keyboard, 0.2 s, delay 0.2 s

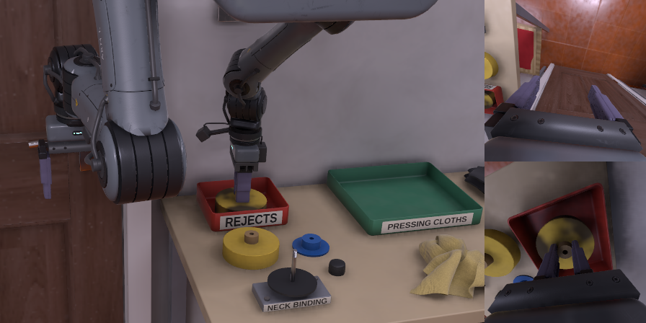R 37 768 1511, 0 100 0, -13 0 99, 27. L -244 601 1180, 0 100 0, -96 0 -28, 94. Base. Camera 819, 2 42 91, 100 -5 0

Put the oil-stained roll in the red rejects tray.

R> f1 z27
